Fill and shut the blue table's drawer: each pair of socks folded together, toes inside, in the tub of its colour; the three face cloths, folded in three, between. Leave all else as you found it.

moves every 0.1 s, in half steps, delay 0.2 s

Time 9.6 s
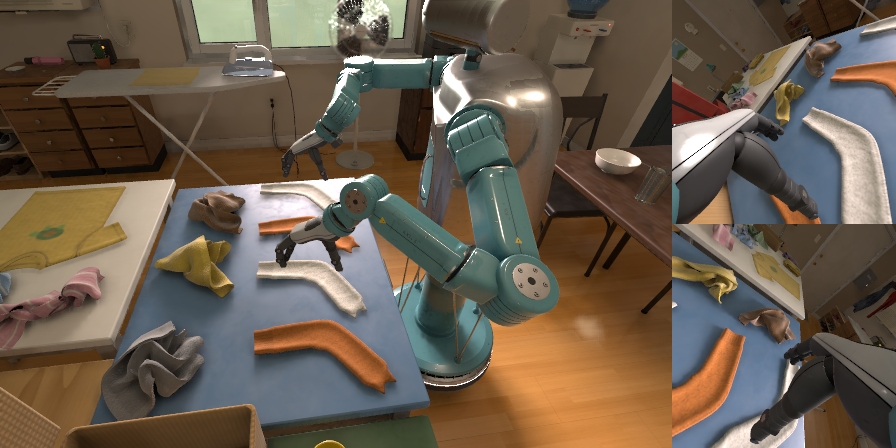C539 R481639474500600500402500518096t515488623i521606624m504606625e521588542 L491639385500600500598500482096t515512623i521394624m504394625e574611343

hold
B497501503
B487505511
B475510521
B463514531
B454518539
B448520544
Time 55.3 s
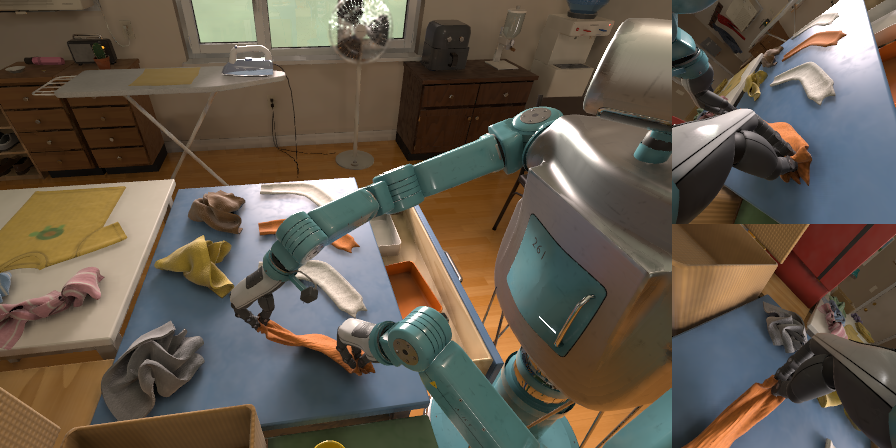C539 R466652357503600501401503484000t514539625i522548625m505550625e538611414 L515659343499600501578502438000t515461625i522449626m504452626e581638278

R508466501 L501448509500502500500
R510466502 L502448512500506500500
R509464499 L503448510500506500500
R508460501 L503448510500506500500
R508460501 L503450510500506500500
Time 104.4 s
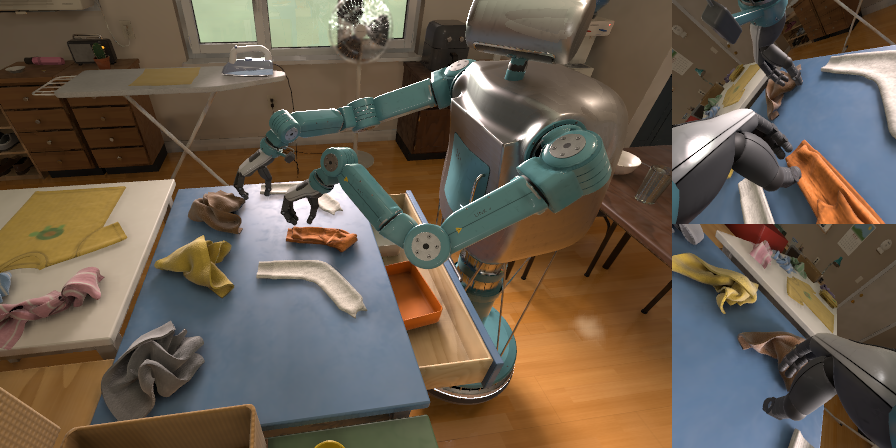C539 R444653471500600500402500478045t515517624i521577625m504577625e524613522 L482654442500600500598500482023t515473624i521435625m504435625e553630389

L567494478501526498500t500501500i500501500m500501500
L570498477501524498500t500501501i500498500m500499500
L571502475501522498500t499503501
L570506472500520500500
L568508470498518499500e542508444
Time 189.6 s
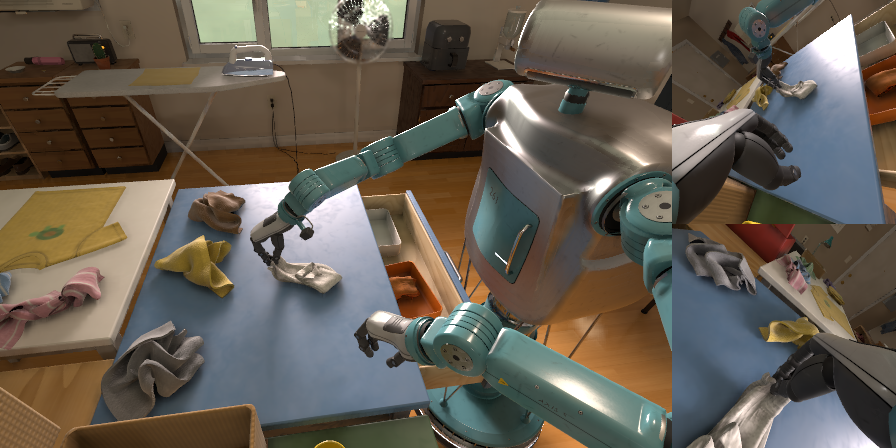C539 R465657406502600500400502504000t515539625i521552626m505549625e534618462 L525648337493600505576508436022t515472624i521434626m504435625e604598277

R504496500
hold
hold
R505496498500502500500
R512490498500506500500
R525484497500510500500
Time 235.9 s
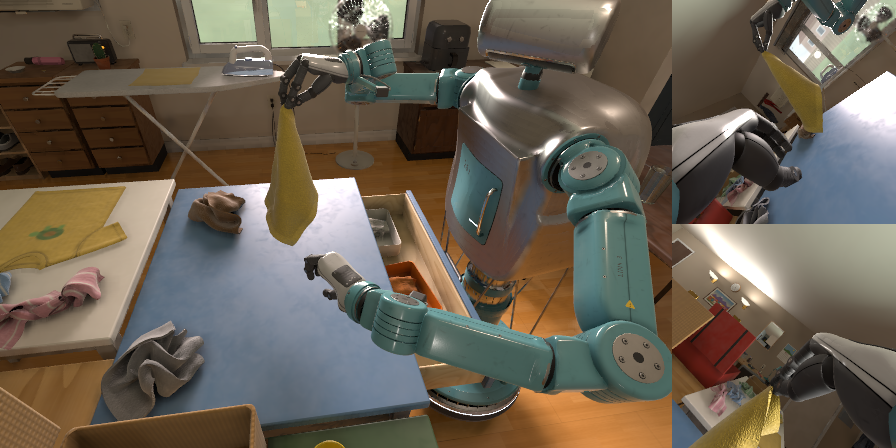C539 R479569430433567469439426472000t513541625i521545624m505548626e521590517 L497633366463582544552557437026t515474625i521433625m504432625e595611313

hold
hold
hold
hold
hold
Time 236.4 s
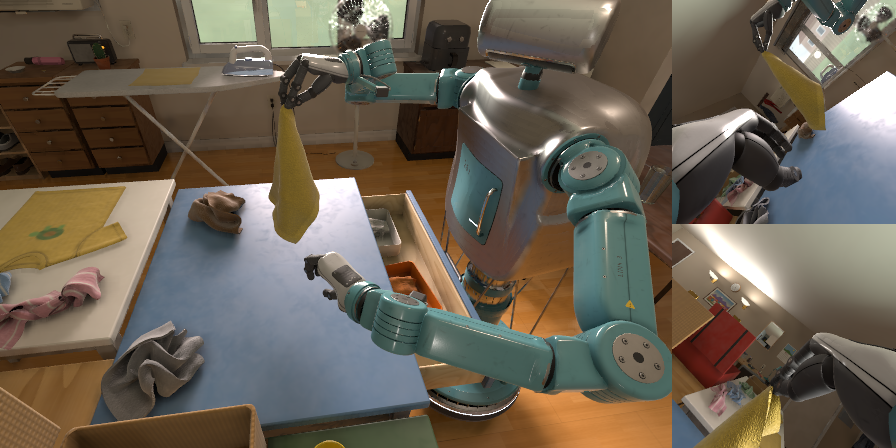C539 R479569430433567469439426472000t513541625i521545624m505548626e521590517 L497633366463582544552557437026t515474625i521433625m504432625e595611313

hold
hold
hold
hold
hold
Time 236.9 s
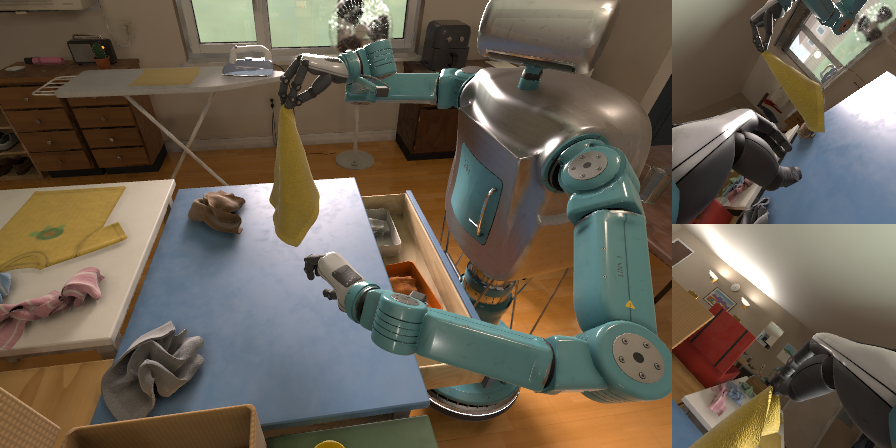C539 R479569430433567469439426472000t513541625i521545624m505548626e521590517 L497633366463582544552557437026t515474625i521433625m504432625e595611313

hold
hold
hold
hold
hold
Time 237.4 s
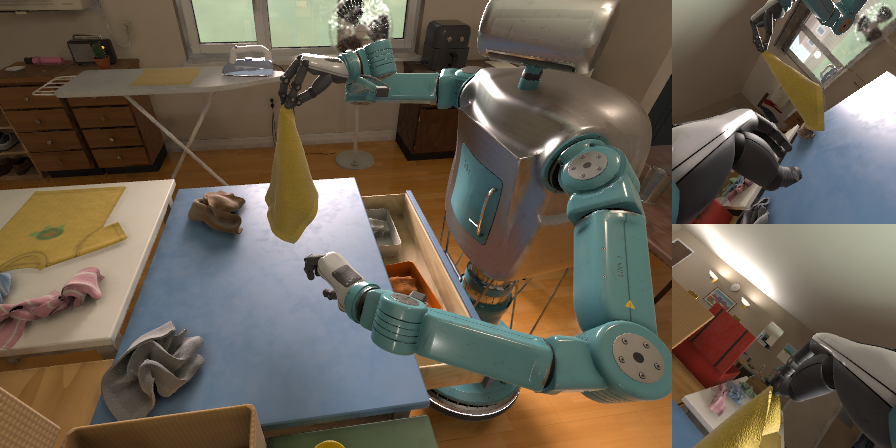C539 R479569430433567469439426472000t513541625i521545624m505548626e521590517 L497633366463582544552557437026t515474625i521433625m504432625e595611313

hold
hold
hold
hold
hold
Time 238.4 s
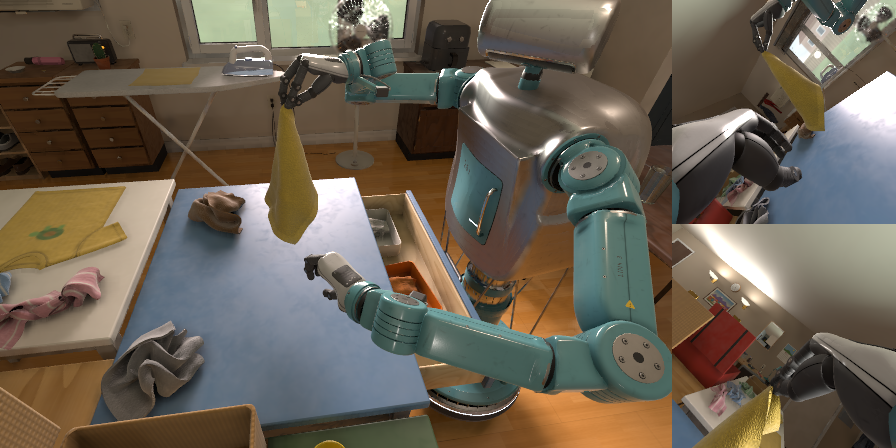C539 R479569430433567469439426472000t513541625i521545624m505548626e521590517 L497633366463582544552557437026t515474625i521433625m504432625e595611313

hold
hold
hold
hold
hold
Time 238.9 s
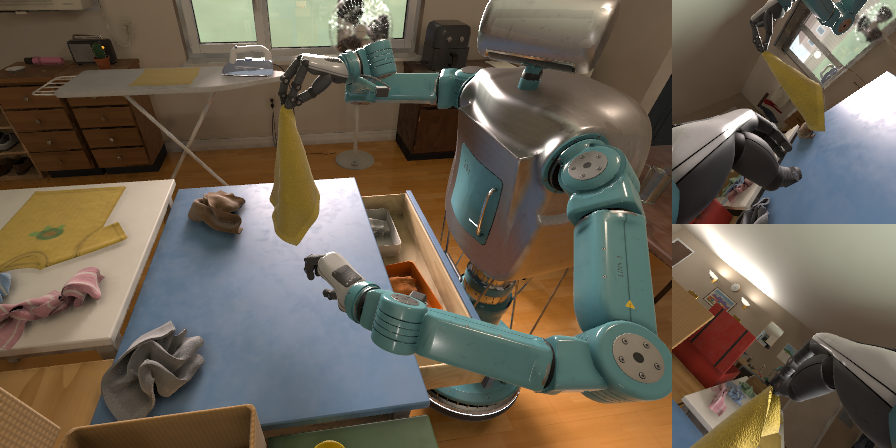C539 R479569430433567469439426472000t513541625i521545624m505548626e521590517 L497633366463582544552557437026t515474625i521433625m504432625e595611313

hold
hold
hold
hold
hold
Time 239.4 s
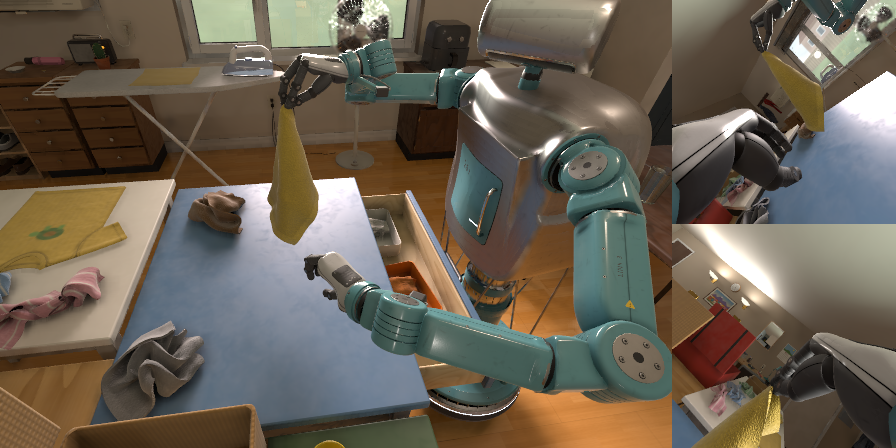C539 R479569430433567469439426472000t513541625i521545624m505548626e521590517 L497633366463582544552557437026t515474625i521433625m504432625e595611313

hold
hold
hold
hold
hold
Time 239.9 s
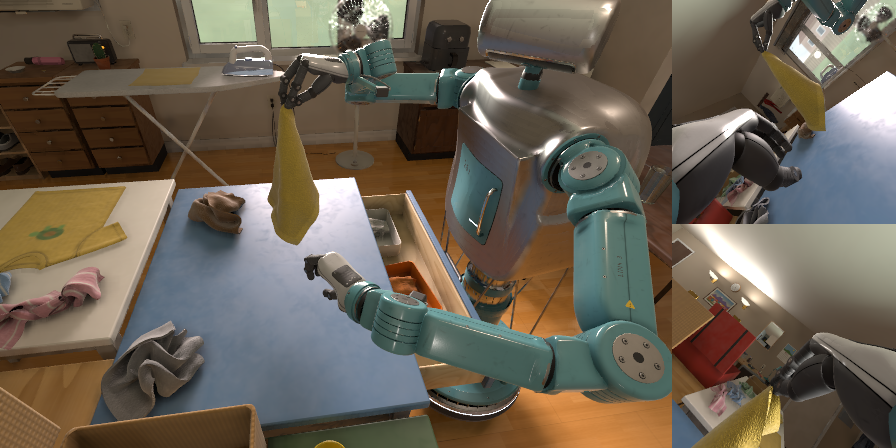C539 R479569430433567469439426472000t513541625i521545624m505548626e521590517 L497633366463582544552557437026t515474625i521433625m504432625e595611313

hold
hold
hold
hold
hold
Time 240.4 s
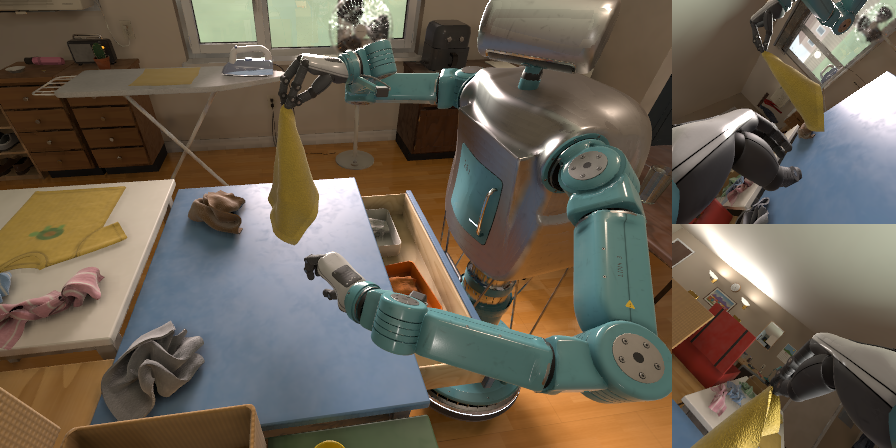C539 R479569430433567469439426472000t513541625i521545624m505548626e521590517 L497633366463582544552557437026t515474625i521433625m504432625e595611313

R498500514
R497500533501500498500
R498502564502500496500
R498502585502500494500
R496502595502500494500
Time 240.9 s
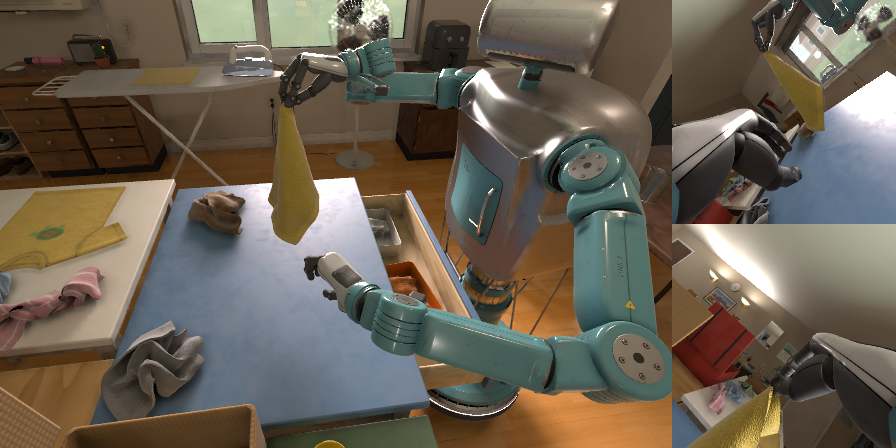C539 R479569433433567469439426472000t513541625i521545624m505548626e522590520 L497633366463582544552557437026t515474625i521433625m504432625e595611313

R497504594502500494500e544496589
R498506590503500493500
R500506586503500493500
R498506584502500494500
R499506582502500494500
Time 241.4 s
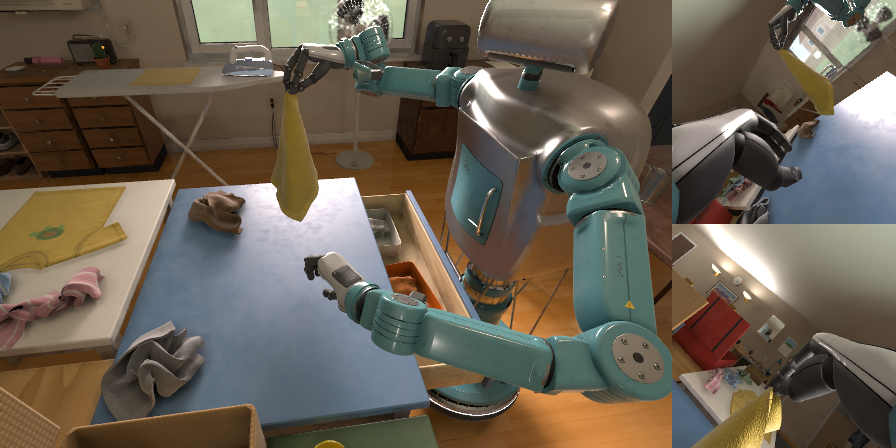C539 R478571457436572471435430470000t513541625i521545624m505548626e532591542 L497633366463582544552557437026t515474625i521433625m504432625e595611313

R499508582502500494500
R500508584502500494500
R501510587502500494500
R502512585502500494500
R503514577502500496500
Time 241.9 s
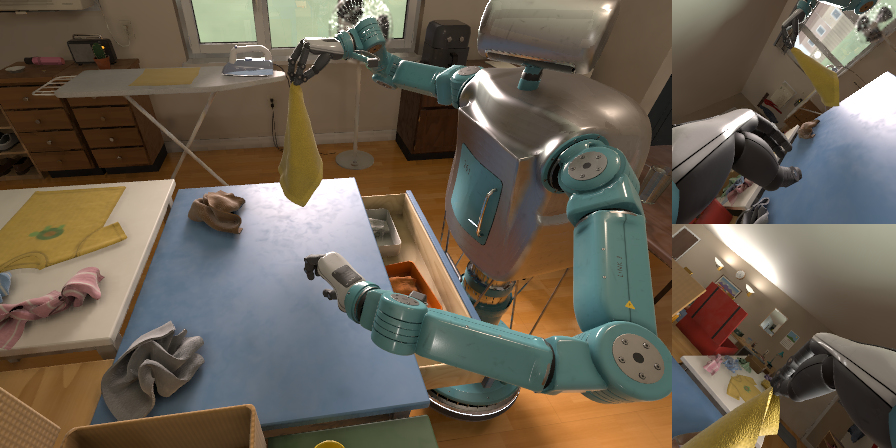C539 R479573479440575472432434468000t513541625i521545624m505548625e549590559 L497633366463582544552557437026t515474625i521433625m504432625e595611313

R502516565502500496500
R501518546502500494500
R499524528502500494500
R497540503502500494500
R493552480502500494500
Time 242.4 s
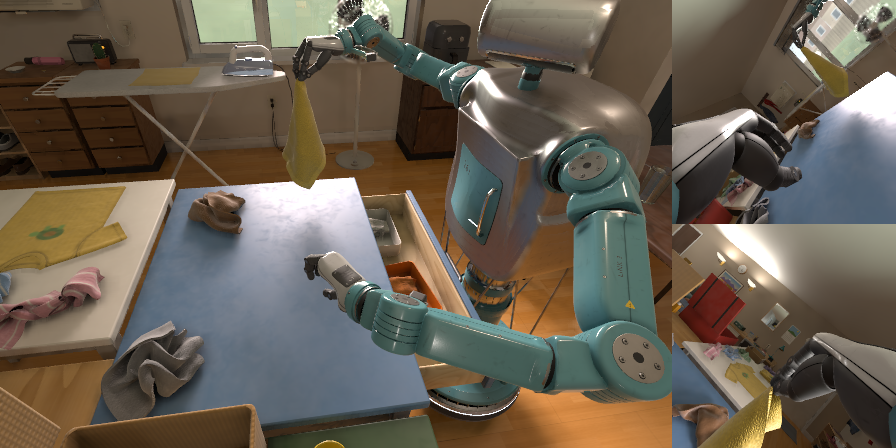C539 R479577498443578474429438467000t513541625i521545624m505548625e566585570 L497633366463582544552557437026t515474625i521433625m504432625e595611313

R490558466502500494500
R486560460504500495500
R486558455505500493500e459522479
R486556454503500493500e458528476
R485554451503502493500e454532470
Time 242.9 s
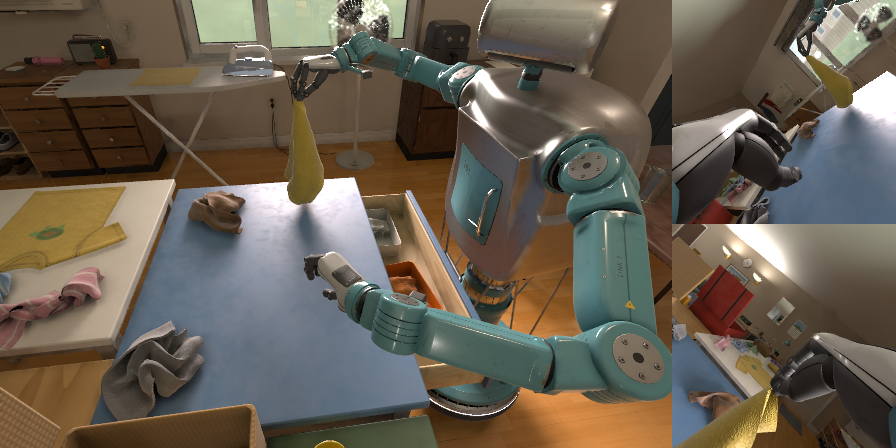C539 R477590493447581475426442466000t513541625i521545624m505548625e564589568 L497633366463582544552557437026t515474625i521433625m504432625e595611313

R484556448503500493500
R483554446503500493500
R483554446503500493500
R484554444505500493500
R483552441505500493500
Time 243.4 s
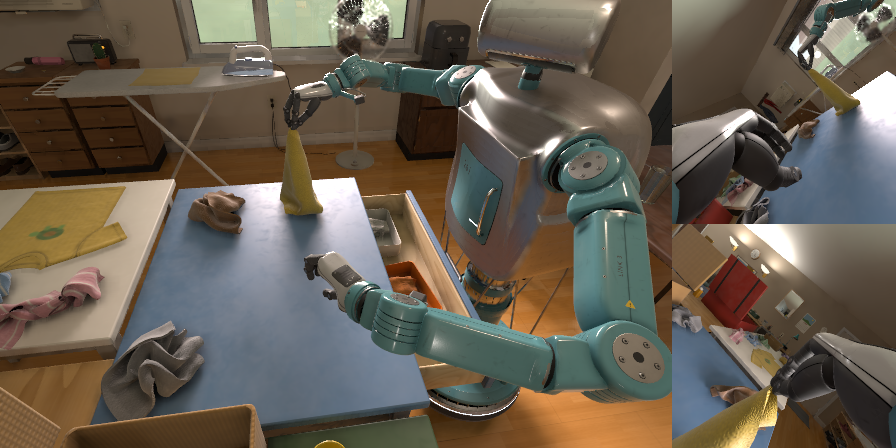C539 R473605480453585478422448464000t513541625i521545624m505548625e551597560 L497633366463582544552557437026t515474625i521433625m504432625e595611313

R483552441503500493500
R482552443503500493500
R482552443503500493500
R482552443503500493500
R482550443505500493500
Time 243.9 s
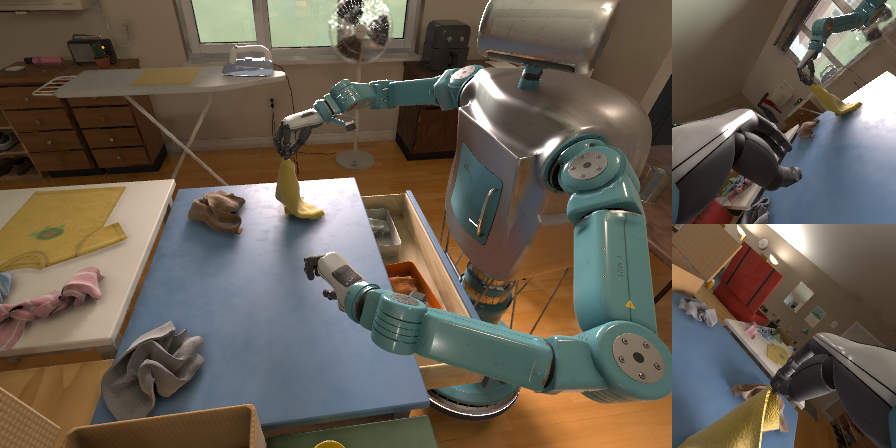C539 R469620465459589481419455462000t513541625i521545624m505548625e540607547 L497633366463582544552557437026t515474625i521433625m504432625e595611313

R483550446505500493500
R483548446503500493500
R485548446503500493500e479514446
R483548446503500493500e479510444
R482548448504500491500
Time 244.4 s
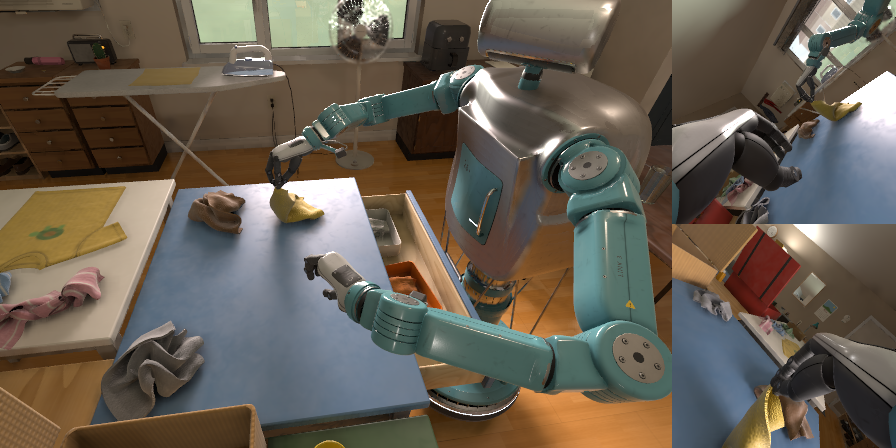C539 R464633450466593484416462461000t513541625i521545624m505548625e533614532 L497633366463582544552557437026t515474625i521433625m504432625e595611313

R482548448504500491500
R482546448503500493500
R483546446505500493500
R485546446506500491500
R485546446504500491500
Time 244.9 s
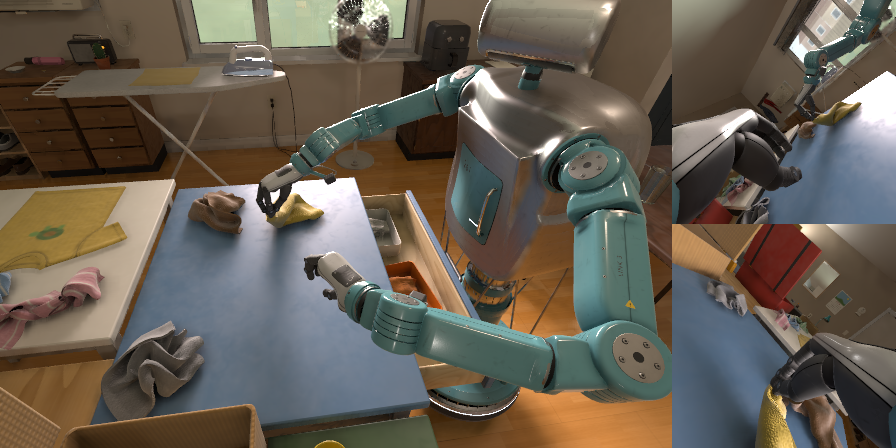C539 R460647436473596487413470460000t513541625i521545624m505548625e529617516 L497633366463582544552557437026t515474625i521433625m504432625e595611313

R482546448503500493500
R482544448503500493500
R484542450503500493500
R487532462502500494500
R493520475502500496500
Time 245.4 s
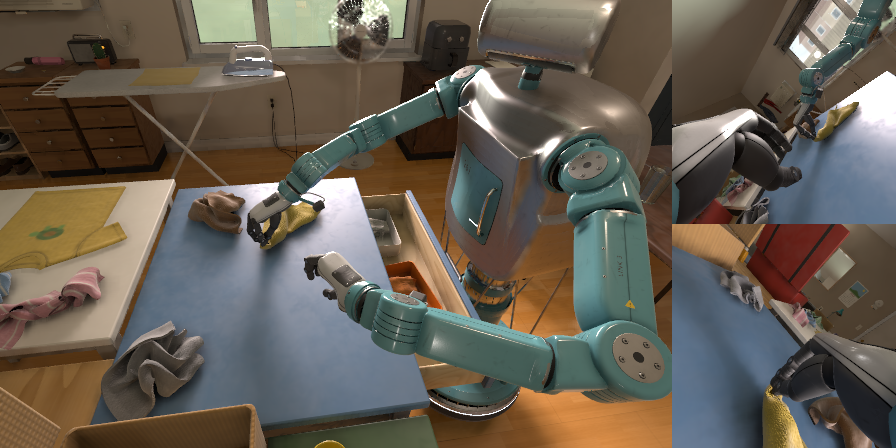C539 R455659422481598491411479459000t513541625i521545624m505548625e527618497 L497633366463582544552557437026t515474625i521433625m504432625e595611313

hold
hold
hold
hold
hold
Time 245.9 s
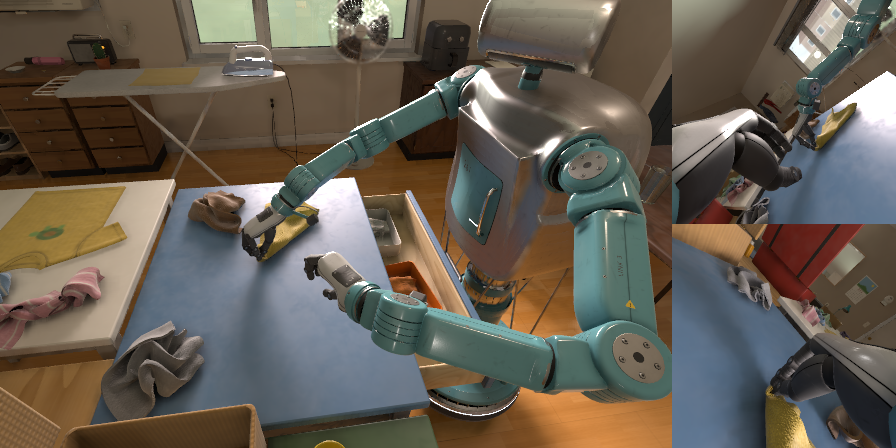C539 R454664416484598492411482458000t513541625i521545624m505548625e527617488 L497633366463582544552557437026t515474625i521433625m504432625e595611313

R497498497t507536480i497480488m500489493
R496498494t505518491i499496497m500501498
R499498493t503495498i500514501m499512500
Rt502486500i501518502m499517501
Rt504482501i500521501m499513500
Rt502486501m500511500
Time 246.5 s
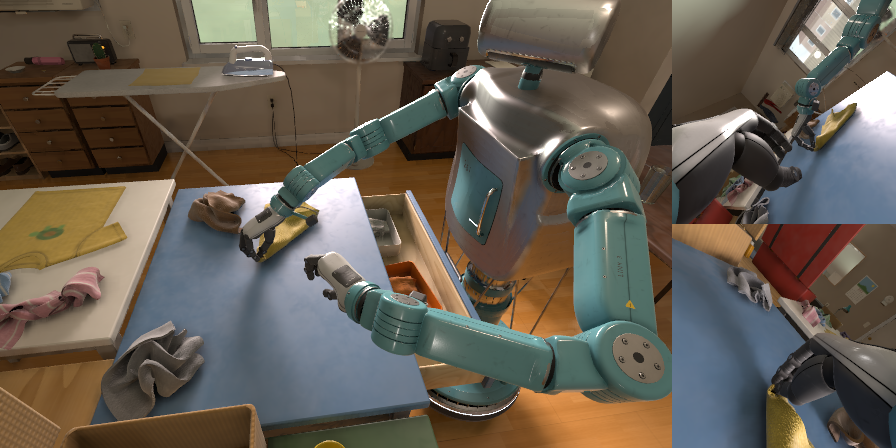C539 R453664415484598492411482458000t512542622i521552624m504555624e527616487 L497633366463582544552557437026t515474625i521433625m504432625e595611313

Rt500496501i499504500m500504500
hold
Rm500499500
Rt500501500i500499500
hold
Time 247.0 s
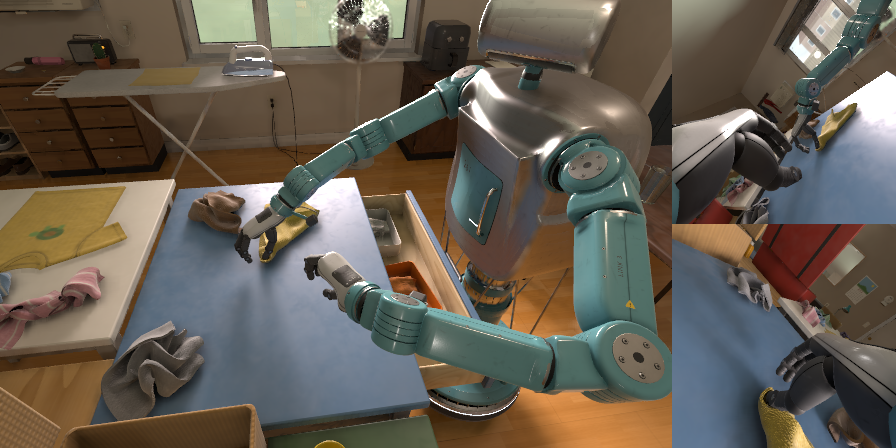C539 R453663415484598492411482458025t515527625i521567625m504567625e527616487 L497633366463582544552557437026t515474625i521433625m504432625e595611313

hold
R500498500 L502502501499496497500t500504500i500496500m500496500
R500494500 L502508501496492494500
R500490500 L504514500491486490500
R500488500 L508520501489480485500
R500486500 L509520499487478484500
R500484500 L509520499487478484500
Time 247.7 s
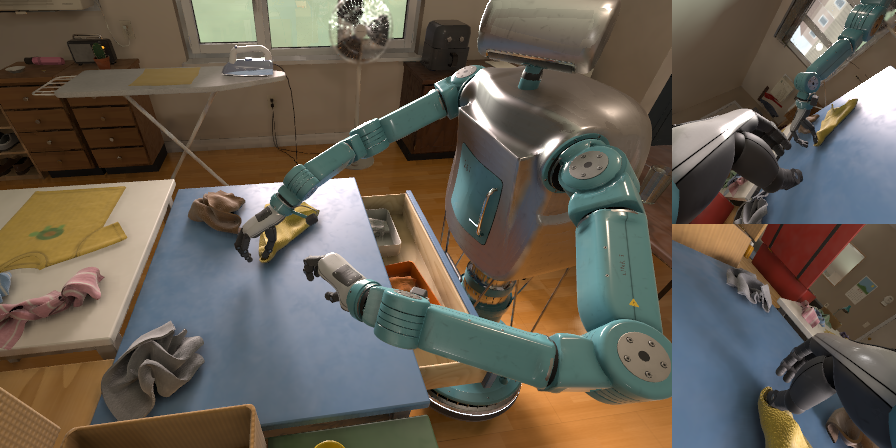C539 R453662415484598492411482458024t515527625i521567625m504567625e527616487 L498635366465585539558553438033t515477624i521429625m504429625e596609312

R498484499 L509520499488478482500
R501484498 L510518497488476482500
R501486498 L510518496487476484500
R500486500 L509516495487476484500
R500486500 L509516495489476485500
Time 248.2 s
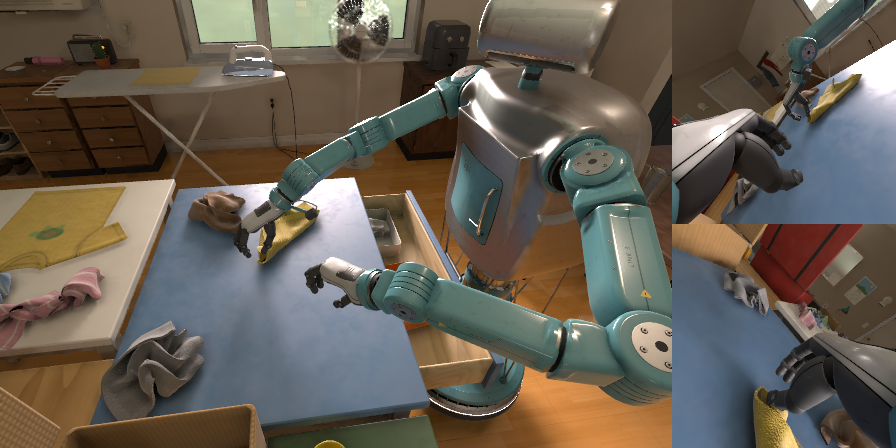C539 R453658415484598492411482458024t515527625i521567625m504567625e526615488 L501641365472594522577535447034t515478624i521429625m504428625e597603310

R501484503e493488508 L509516495490474487500
R503484514500498500500 L511516489496472494500
R505482526500496500500 L512514486500470500500
R508484538500494500500 L513514484499468502500e517500496
R510482549500494500500 L513512484501468503500
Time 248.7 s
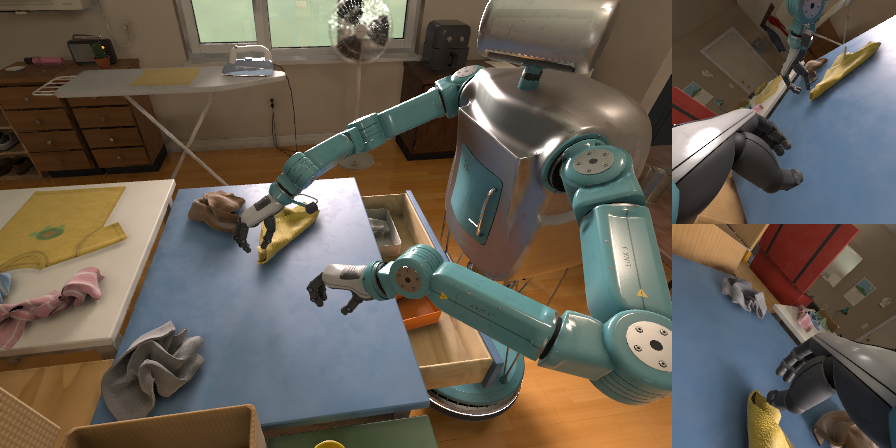C539 R454654416484598492411482458024t515527625i521567625m504567625e525613490 L504645362480598508591522464034t515478624i521429625m504428625e596603310

R512484561501494498500 L513512484500468504500
R515484564501494498500 L514514482500470504500
R515486564500494500500 L515512484501470503500
R517488565500496500500 L516512487500470504500
R518490561500496500500 L519512490499476513500
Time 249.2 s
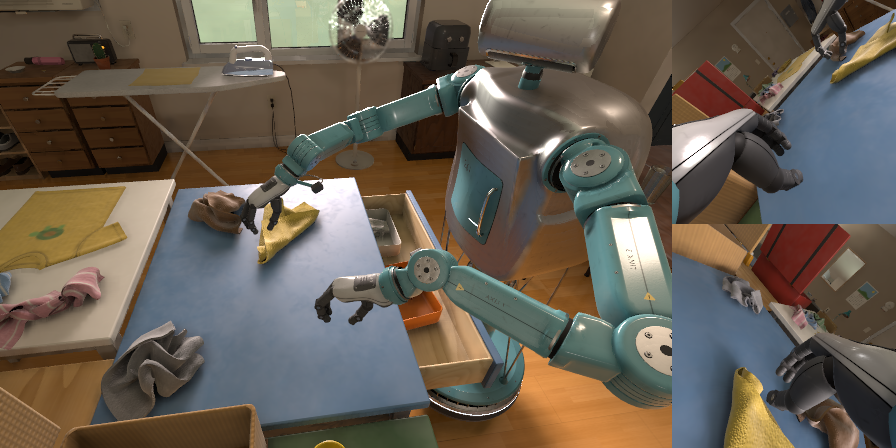C539 R457650430485598492413482453024t515527625i521567625m504567625e525613506 L507649358475597502597525492034t515478624i521429625m504428625e600605309

R519492560501494498500 L521512491498484521500
R522492558501494498500 L525514491497490524500
R523492559500494500500 L528516494495492528500
R527494561500494500500e522488567 L533514498494494530500
R530496564501494498500 L535514499496496531500
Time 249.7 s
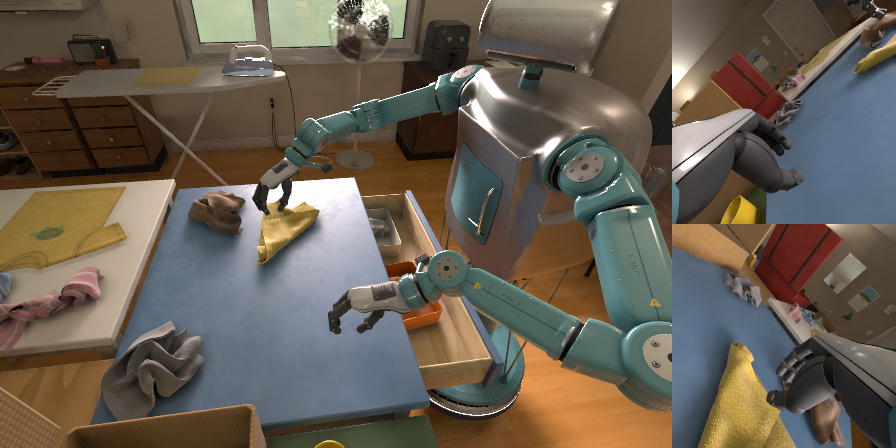C539 R462647446485598491416482449024t515527625i521567625m504567625e529614523 L512652354463593496592537510034t515478624i521429625m504428625e606607309

R532494565501494498500 L538514498496496531500
R533496563500494500500 L536512502494496530500
R525498549 L527508502495496524500
R516500530 L517506500498496514500
R506500513 L507504499500498506500
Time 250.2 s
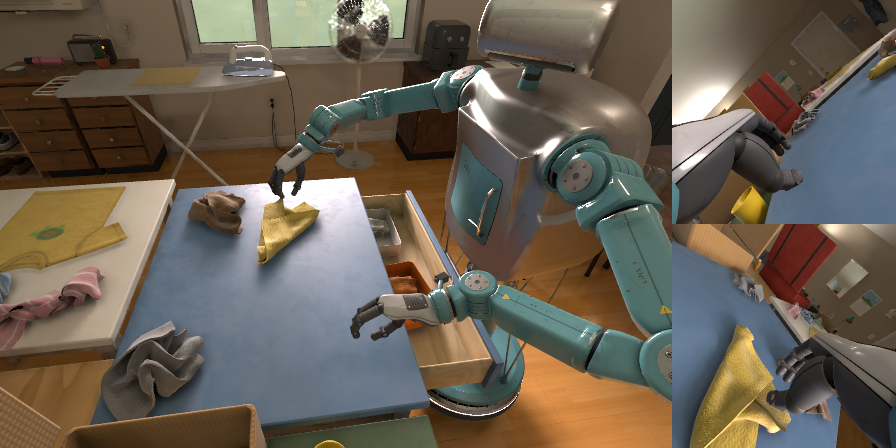C539 R470645463485598490419482444024t515527625i521567625m504567625e537611541 L521655354439579490578562512034t515478624i521429625m504428625e616610310

hold
R500500500
hold
hold
B497495500
B491486500
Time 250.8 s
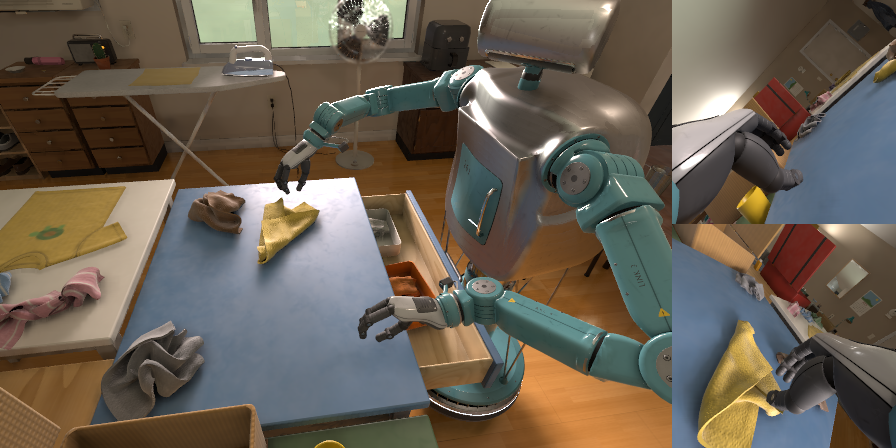C539 R472645467485598490419482444024t515527625i521567625m504567625e540610545 L523656354434574488573567513034t515478624i521429625m504428625e618612310

B486477500
L502496505 B481468500
B476461500
B472455500
B469450500
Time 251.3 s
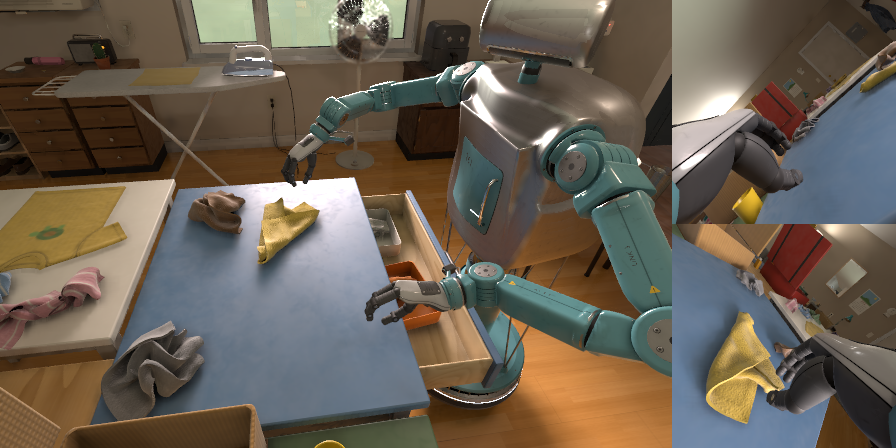C539 R477645479485598491419483444024t515527625i521567625m504567625e544610555 L527656366434574489573567513034t515478624i521429625m504428625e622612320

B467446500
B467445500
B467445500
B468447500
B470451500
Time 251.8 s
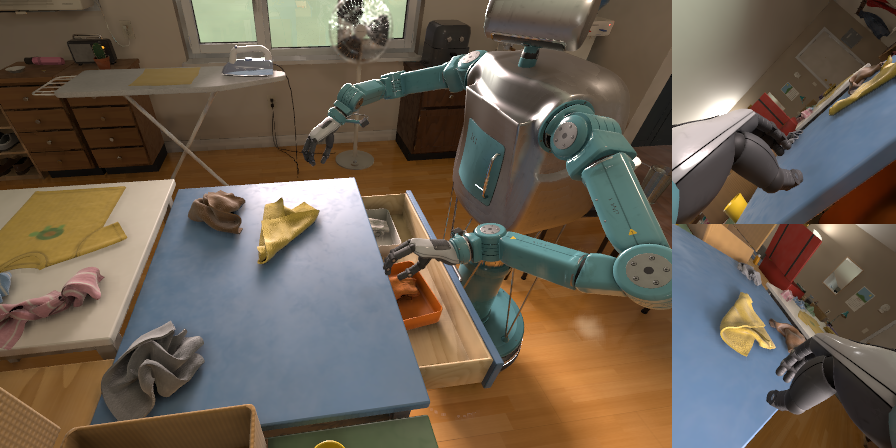C539 R490645511485598490419482444024t515527625i521567625m504567625e556610586 L540655399434574488573567513034t515478624i521429625m504428625e634612351

B473456500
B477462500
B481470500
B487478500
B492487500
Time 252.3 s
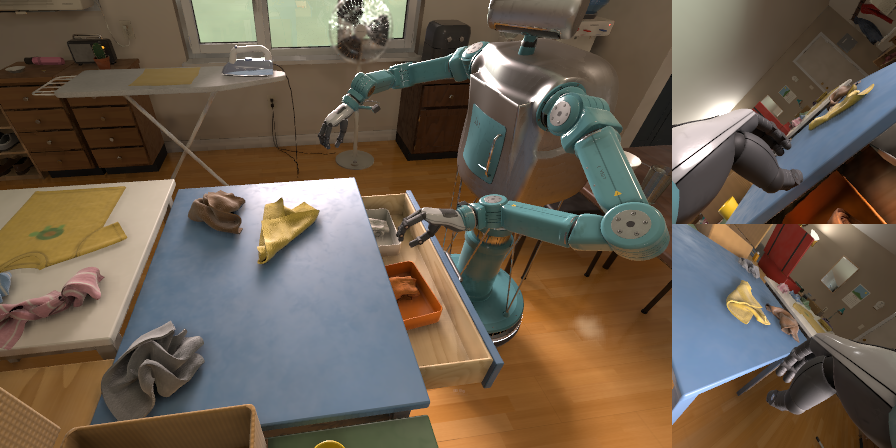C539 R501645539485598490419482444024t515527625i521567625m504567625e568610615 L551655426434574488573567513034t515478624i521429625m504428625e645612380

hold
hold
hold
hold
hold
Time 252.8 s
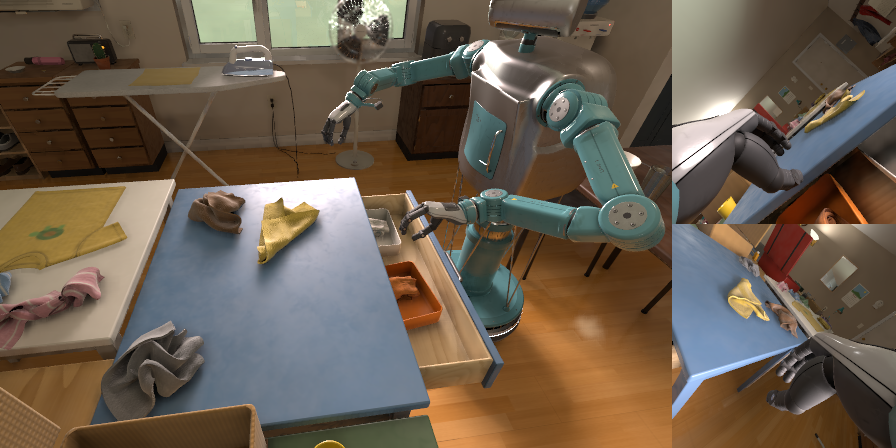C539 R503645543485598490419482444024t515527625i521567625m504567625e570610622 L553656431434574488573567513034t515478624i521429625m504428625e648612387

hold
L511500500499500502500
L528500501498500504500
L551502501499500508500
L571504501497500512500
